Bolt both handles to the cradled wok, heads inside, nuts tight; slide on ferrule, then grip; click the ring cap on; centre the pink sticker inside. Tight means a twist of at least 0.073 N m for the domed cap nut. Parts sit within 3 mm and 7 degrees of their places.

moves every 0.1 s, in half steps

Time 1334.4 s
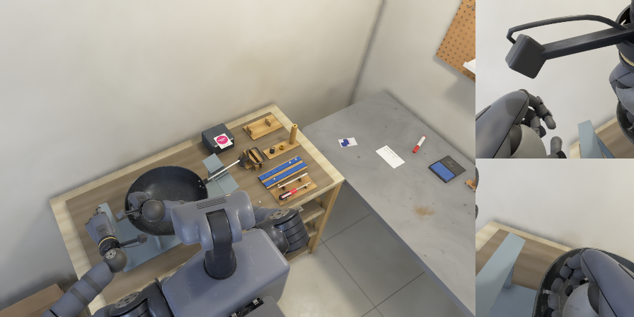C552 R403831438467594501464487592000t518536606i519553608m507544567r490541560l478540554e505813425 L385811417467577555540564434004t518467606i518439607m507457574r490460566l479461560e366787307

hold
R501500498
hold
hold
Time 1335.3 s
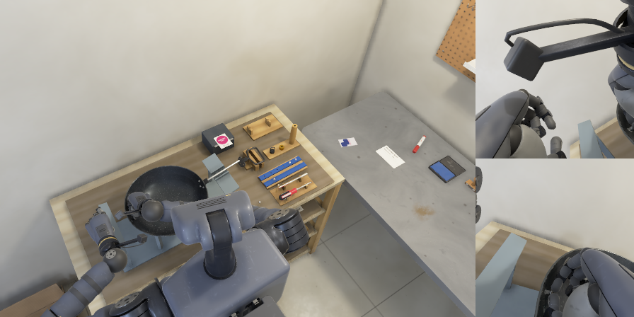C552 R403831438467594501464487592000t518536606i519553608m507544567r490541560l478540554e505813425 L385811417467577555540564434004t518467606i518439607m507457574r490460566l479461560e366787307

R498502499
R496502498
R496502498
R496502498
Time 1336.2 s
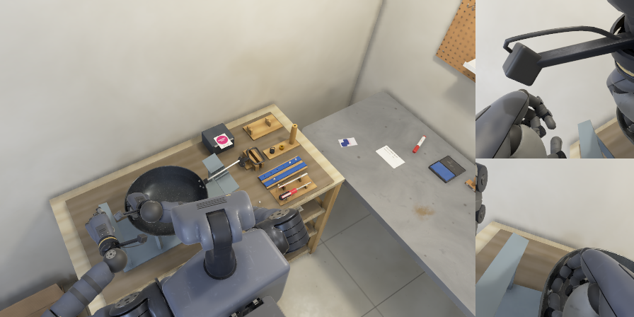C552 R402831437467594501464487592000t518536606i519553608m507544567r490541560l478540554e504813425 L385811417467577555540564434004t518467606i518439607m507457574r490460566l479461560e366787307

Rt500498500i500502500
Rt500497500i500504500
R500500500t500495500i499509500m500500501r500500501l500500501
Rt500498500m500499504r500500502l500499502
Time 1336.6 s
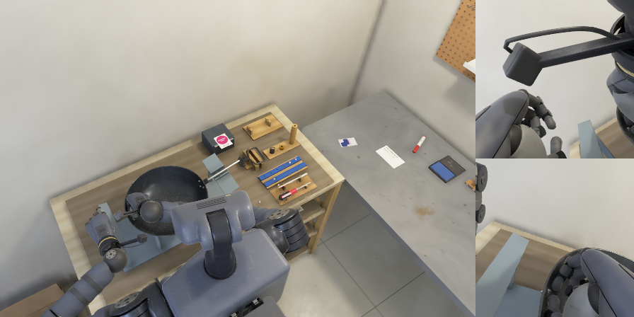C552 R402831437467594501464487592003t518532606i519557608m507544568r490541560l478540555e504813425 L385811417467577555540564434004t518467606i518439607m507457574r490460566l479461560e366787307

Rm500499505r500500503l500499504
Rm500500505l501499503
Rr500500502l501499502
Rr499500502l500500501
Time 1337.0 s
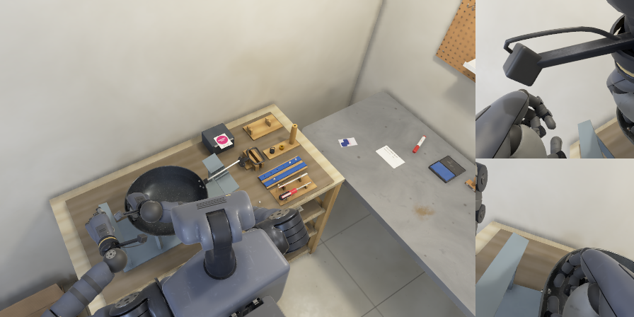C552 R402831437467594501464487592006t518532606i518562608m507544574r490541564l479539559e504813425 L385811417467577555540564434004t518467606i518439607m507457574r490460566l479461560e366787307

Rl500500501
R500500500l500500501
Rr500499501
R502498501t500498500i499502499
R507496503
R518484508r500500501
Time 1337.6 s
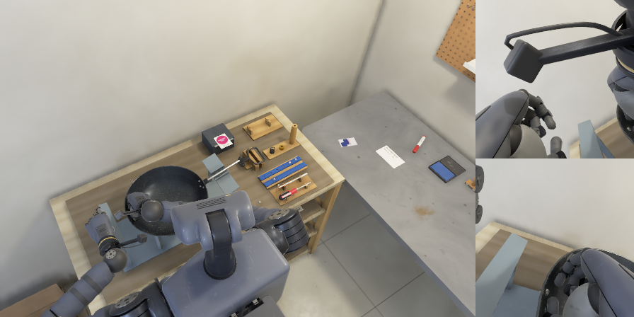C552 R403831438467594501464487592008t518531606i518564607m507544574r490540565l479539560e504813425 L385811417467577555540564434004t518467606i518439607m507457574r490460566l479461560e366787307

R534468513
R553454519
R574444527501502498500e550490536
R594446536499504497500e563488540
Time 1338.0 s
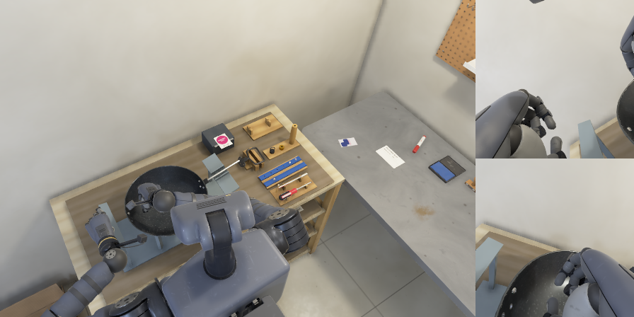C552 R416820443468595501465487593008t518530606i518564607m507544574r490541566l479539560e512812430 L385811417467577555540564434004t518467606i518439607m507457574r490460566l479461560e366787307

R609456540498506495500e577492535
R618464540499506493500e585492530
R621466539499506493500e591488526
R620466541499506493500e595482523
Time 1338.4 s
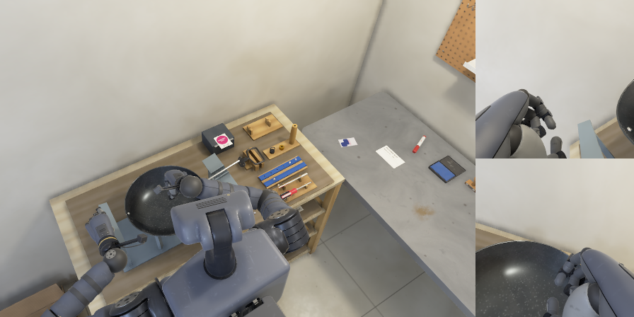C552 R441812452471596502469489594008t518530606i518564607m507544574r490541566l479539560e530810437 L385811418467577555540564434004t518467606i518439607m507457574r490460566l479461560e366787307

R620466541499506493500e597478519
R620472545497508492500e600474512
R616480554497508492500e602470507
R614486563498508490500e603464500
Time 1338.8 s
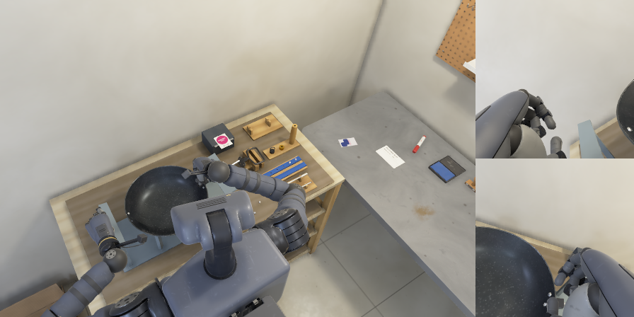C552 R467807462477597502473492596008t518530606i518564607m507544574r490541566l479539560e552804439 L385812417467577555540564434004t518467606i518439607m507457574r490460566l479461560e366787307

R613488566498510490500e602460493
R611490565498510490500e600454488
R610492567500510491500
R610492567499510493500
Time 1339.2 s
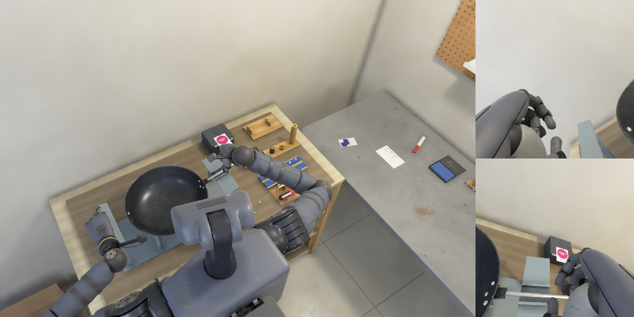C552 R491805477483599502480494598008t518530606i518564607m507544574r490541566l479539560e574794437 L385811417467577555540564434004t518467606i518439607m507457574r490460566l479461560e366787307

R612492568497510492500
R610498567498510490500
R606506566500510491500
R600526565499508493500
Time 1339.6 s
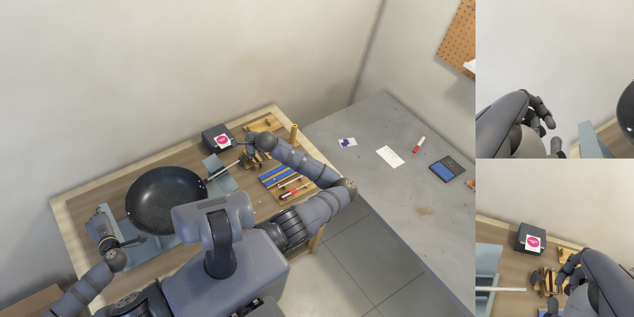C552 R515805492489599502487497599008t518530606i518564607m507544574r490541566l479539560e591782430 L385811418467577555540564434004t518467606i518439607m507457574r490460566l479461560e365787307

R592552563499506493500
R586570563501506494500
R584578562501506494500
R585580560500506496500
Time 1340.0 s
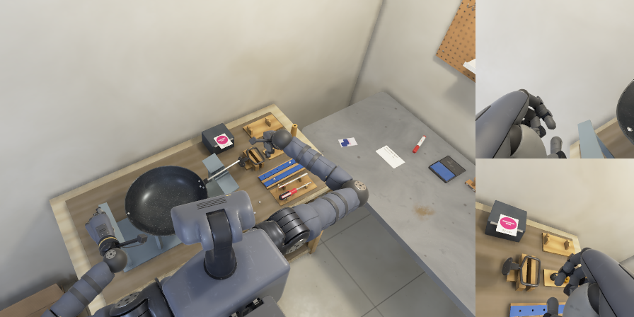C552 R535820506494600501491498600008t518530606i518564607m507544574r490541566l479539560e598778425 L385811417467577555540564434004t518467606i518439607m507457574r490460566l479461560e365787307

R585580560500506496500
R585580560500506496500
R582580561501506494500
R580580560501506494500
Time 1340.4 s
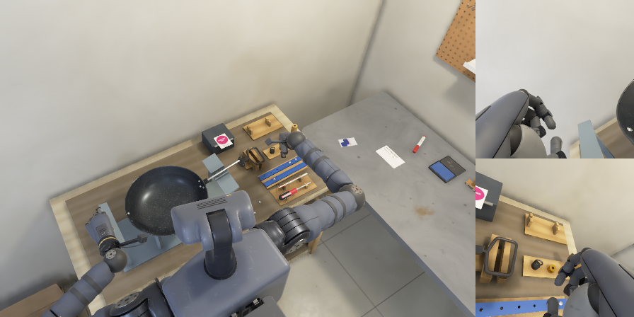C552 R553838519497600501495499600008t518530606i518564607m507544574r490541566l479539560e596783424 L385811417467577555540564434004t518467606i518439607m507457574r490460566l479461560e366787307

R578580559500506496500
R564578548500504496500
R537574530
R514562513501502498500
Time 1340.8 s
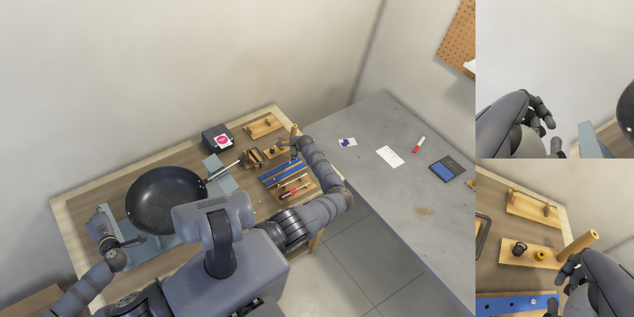C552 R566854528499600500497500600008t518530606i518564607m507544574r490541566l479539560e589791427 L385811418467577555540564434004t518467606i518439607m507457574r490460566l479461560e366787307

R500548504
R497530501
hold
R498502499
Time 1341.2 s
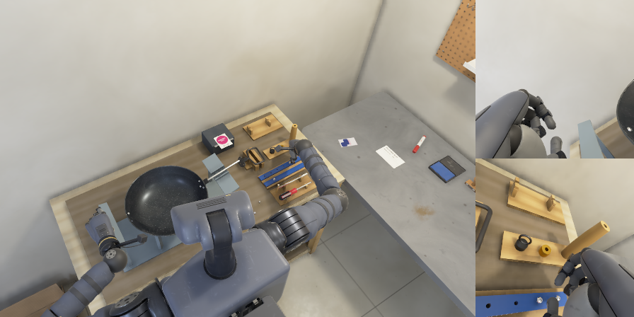C552 R566859528500600500498500600008t518530606i518564607m507544574r490541566l479539560e586794427 L385811418467577555540564434004t518467606i518439607m507457574r490460566l479461560e366787307

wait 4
R500498500
hold
R500498500
hold
hold
R498512499
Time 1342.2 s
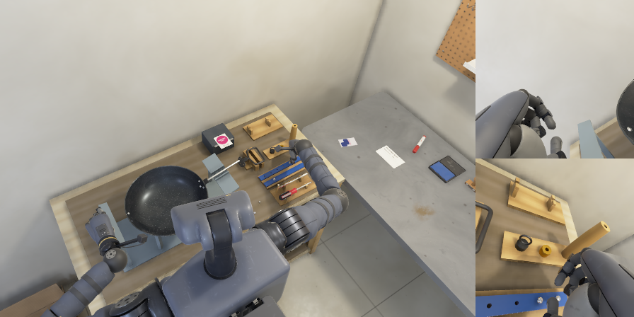C552 R565859528500600500498500600008t518530606i518564607m507544574r490541566l479539560e586794427 L385811418467577555540564434004t518467606i518439607m507457574r490460566l479461560e366787307

R498528499
R497538497
R499536497
R501526498
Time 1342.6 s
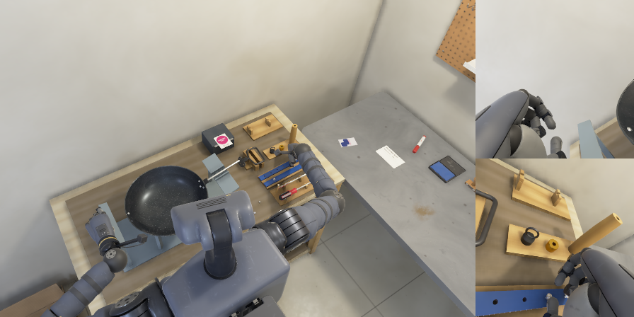C552 R565866527500600500498500600008t518530606i518564607m507544574r490541566l479539560e583797427 L385811418467577555540564434004t518467606i518439607m507457574r490460566l479461560e366787307

R498514499
R500504500
hold
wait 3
R502500501
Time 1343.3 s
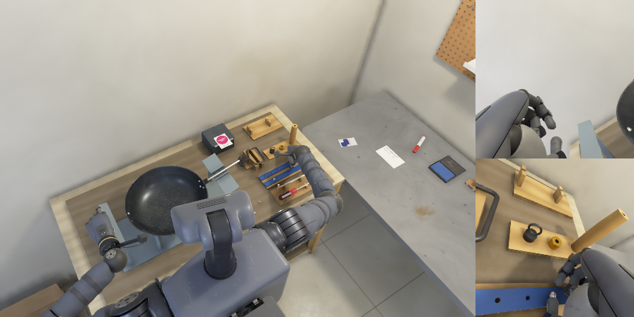C552 R565868527500600500498500600008t518530606i518564607m507544574r490541566l479539560e582798428 L385811418467577555540564434004t518467606i518439607m507457574r490460566l479461560e366787307

hold
hold
hold
Rt500505500i501496500
hold
